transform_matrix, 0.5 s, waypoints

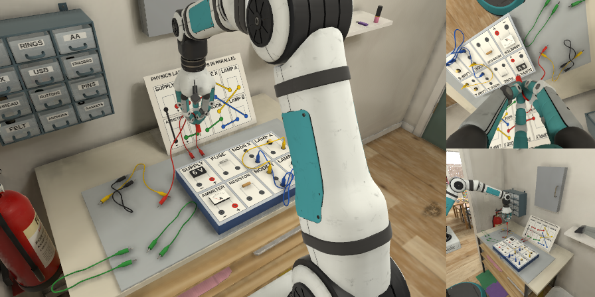R 640 -76 308, 0 -1 -100, 98 17 0, 4, tips 0 -6 149, 10 -1 147, 5 10 148, -7 10 148, -11 -2 148. Base. Camera -35 255 811, 66 -41 -63, -52 -85 1
matrix: -0.174 0.985 0.002 0.640 0.985 0.174 -0.008 -0.076 -0.009 0.000 -1.000 0.308; gripper: 0.004; thumb: 0.000 -0.006 0.149; index: 0.010 -0.001 0.147; middle: 0.005 0.010 0.148; ring: -0.007 0.010 0.148; little: -0.011 -0.002 0.148
base: 0.000 0.000 0.000

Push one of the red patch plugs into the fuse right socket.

matrix: -0.031 0.999 0.032 0.622 1.000 0.031 0.003 0.069 0.002 0.032 -0.999 0.384; gripper: 0.000; thumb: 0.000 0.003 0.144; index: 0.006 -0.003 0.145; middle: 0.003 0.005 0.145; ring: -0.004 0.005 0.145; little: -0.006 -0.002 0.145
